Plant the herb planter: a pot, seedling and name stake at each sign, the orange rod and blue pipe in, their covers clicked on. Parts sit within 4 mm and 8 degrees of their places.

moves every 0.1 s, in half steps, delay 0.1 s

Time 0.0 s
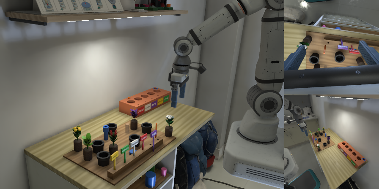C521 R537604509499600500461500408110e616496504

hold
B504500494
B512500480
B523499459
R496502505 B532499440
B536499427
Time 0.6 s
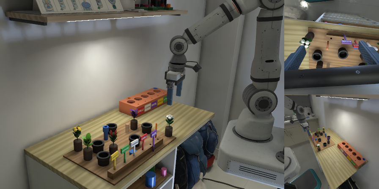C521 R531604519499600500456499410110e609496509

R499500502 B534498422
B528498428
B518497445
hold
R504498495
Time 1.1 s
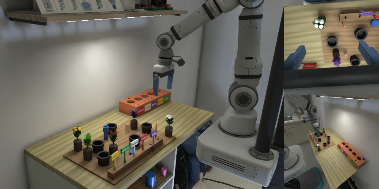C521 R523604540500600500442499419110e599496518

R504498495
hold
hold
hold
hold
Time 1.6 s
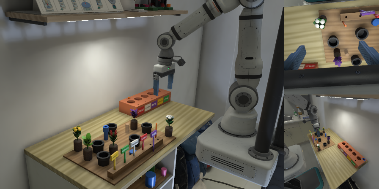C521 R524604540499600500441500419110e599496518

hold
hold
B500500500
R500498500
R500498500e510514497
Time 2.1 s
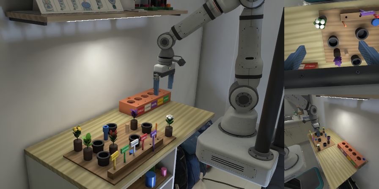C521 R524604540499600500441499419110e599496518

Re515524495
Re517530494
Re517532494
Re519538495
Re519542495
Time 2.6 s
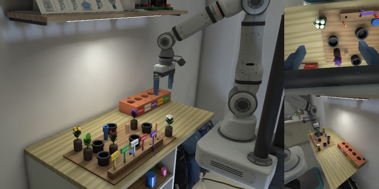C521 R524604540499600500441499419110e603504516

R500498500e517542494
Re517540496
Re512538496
Re510534495
R500502500e508530497
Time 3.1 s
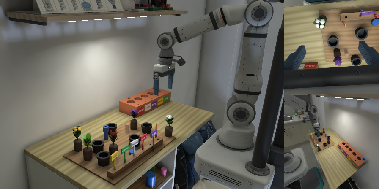C521 R524603540499600500441499419110e607514515

Re505522498
hold
hold
hold
hold
hold
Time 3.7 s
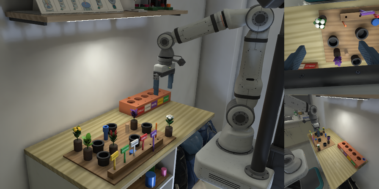C521 R524604540499600500441499419110e608517515

R491514507500498500500
R479530515500496500500
R465552525500492500500
R455568532500490500460
R452580535500490500500
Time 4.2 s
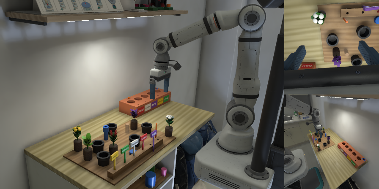C521 R517613545500600500445499416110e597517518

R453586533500490500500
R461590528502490501500
R470592523502492501500
R480588514
R488578508499498502500
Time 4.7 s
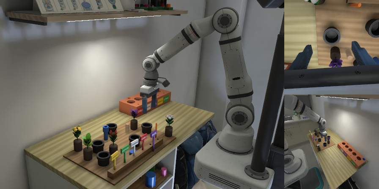C521 R508637552500600500451500413073e577522526

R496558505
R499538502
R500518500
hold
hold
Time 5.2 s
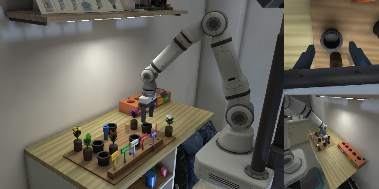C521 R507646552499600500452499412070e571524529

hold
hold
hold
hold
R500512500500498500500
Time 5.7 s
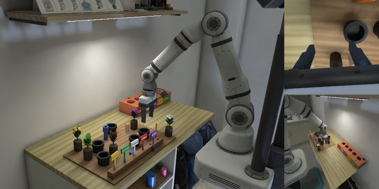C521 R507646552499600500452499412070e571524529

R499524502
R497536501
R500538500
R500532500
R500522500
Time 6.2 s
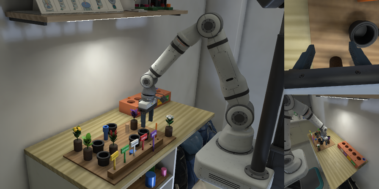C521 R507653553499600500453499412070e566527531

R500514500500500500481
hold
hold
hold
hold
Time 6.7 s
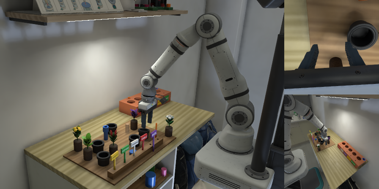C521 R506654553498600499452498412051e565527531

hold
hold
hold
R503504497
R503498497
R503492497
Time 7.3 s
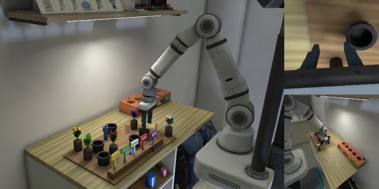C521 R506654553498600499452498412050e565527531

R503486499
R500478500
R498474499
R499474497502504501500
R498478493502508501500
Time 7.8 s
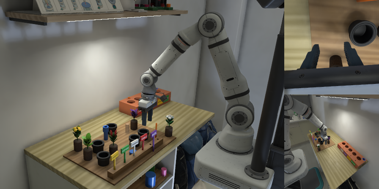C521 R507650552499600500453499412051e568526530

R496484488500512500500
R493488484500516500500
R493490480500520500500
R492490476500524500519
R491490473500528500500
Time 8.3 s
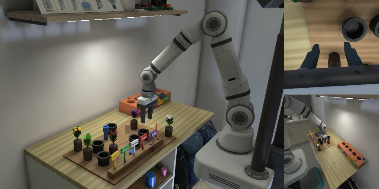C521 R505645548499600500440500420051e571524527

R490492470500532500500
R489494472498530499500
R492496476498526499500
R493500480500520500500
R495502481500518500500
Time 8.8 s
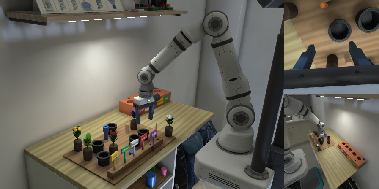C521 R503644542500600500422500437070e570524524

R496506483500516500500
R496510488500512500500
R497516490500510500500
R498518493
R500512496500504500500
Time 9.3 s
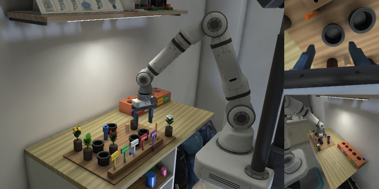C521 R502647538500600500415500447070e568525524

hold
R500500500
hold
hold
R501496498499504502500
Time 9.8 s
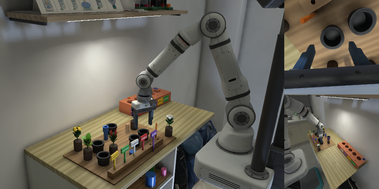C521 R502648538500600500415500448070e567525524

R501492496499510502500
R501490496500514500500
R501490496498516499500
R500490496498516499500
R501490496500516500500
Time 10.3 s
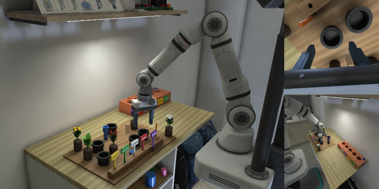C521 R502645537499600499409499459070e569524523

R501492496500514500500
R501496496500512500500
R501500496500510500500
R501504496500510500500
R501514496500510500500
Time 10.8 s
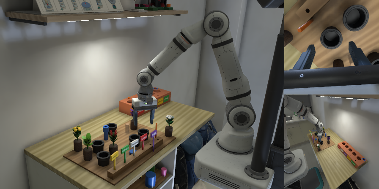C521 R502645536499600500405499469070e570524523

R501520498
R501516498500504500500
hold
hold
hold
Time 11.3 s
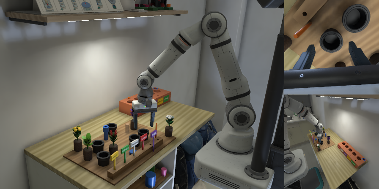C521 R503648535499600500404499472070e568525523

R502516501
R502532501
R500538500501498498500
R500532500
R500518500
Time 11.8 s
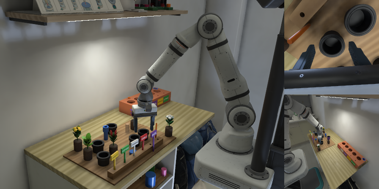C521 R503654535500600500404500472070e563527524

hold
hold
R500498500500500500481
hold
hold
R500500500
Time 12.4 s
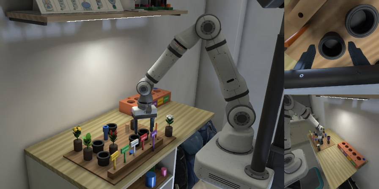C521 R503655535500600500404500471058e563527524

hold
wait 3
R499488502
R502474505
R510466519
R516466536
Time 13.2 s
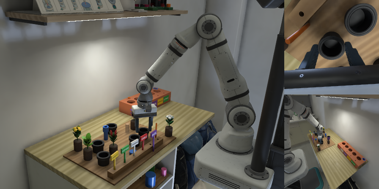C521 R503653536500600500404500471054e564526524

R525466561
R535466582
R540468597
R538472601
R536476602
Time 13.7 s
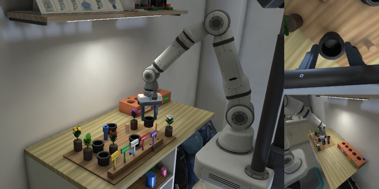C521 R510644553499600499404499471054e574523528

R533478603
R531480607
R529482608
R527484607
R524486604
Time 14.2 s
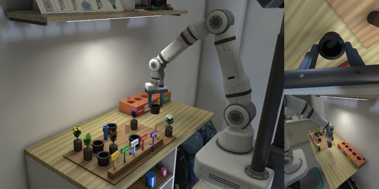C521 R519638583500600500404499471054e578524539

R518488593
R515490583
R511490582
R513488589
R511488599
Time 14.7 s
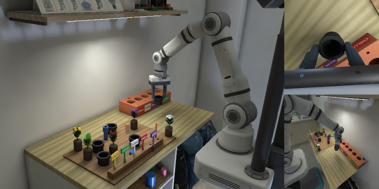C521 R523635606500600500404500471054e576528550

R510488607
R508490611
R507490610
R505492609
R502494610
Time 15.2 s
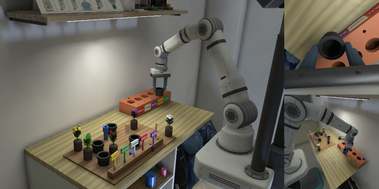C521 R526632634500600500404500471054e573537566

R498498611
R496500610
R494506598
R493510583
R495516556
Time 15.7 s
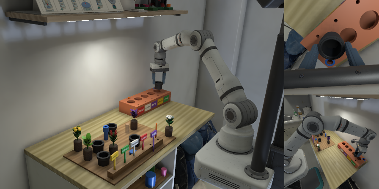C521 R525631660500600500404500471054e570551582

R498518532
R499512513
hold
hold
hold
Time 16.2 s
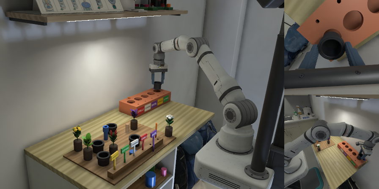C521 R524635668500600500404500471054e568560588

hold
R498512499501502498500
R498524499
R498526499
R500520500
R501522498
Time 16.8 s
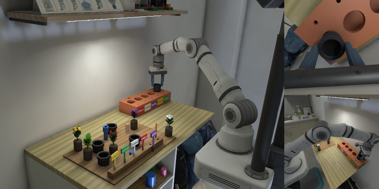C521 R524639668501600501404501472054e567561589

R500528500
R500532500
R500532500500500500511
R501520498
hold
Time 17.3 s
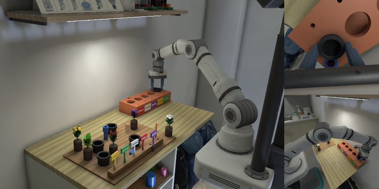C521 R524647668501600501404501472056e567563590

hold
hold
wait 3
R497488497
R494476489
R485468473
